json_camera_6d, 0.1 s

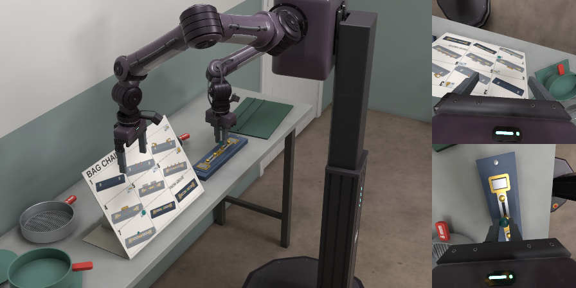R 20 -13 2417, 2 86 50, 81 28 -51, 21. L -243 44 1879, 2 87 50, -38 47 -80, 110. Base. Camera 1259, -2 -87 -50
{"right": {"position": [0.020, -0.013, 2.417], "rotation": [0.586, -0.416, 0.696, 0.810, 0.281, -0.514], "gripper": 0.021}, "left": {"position": [-0.243, 0.044, 1.879], "rotation": [0.927, 0.172, -0.334, -0.376, 0.470, -0.799], "gripper": 0.110}, "base": [0.000, 0.000, 0.000]}

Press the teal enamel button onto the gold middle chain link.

{"right": {"position": [0.012, 0.001, 2.400], "rotation": [0.535, -0.434, 0.725, 0.845, 0.255, -0.471], "gripper": 0.000}, "left": {"position": [-0.243, 0.043, 1.879], "rotation": [0.927, 0.173, -0.334, -0.376, 0.469, -0.799], "gripper": 0.110}, "base": [0.000, 0.000, 0.000]}
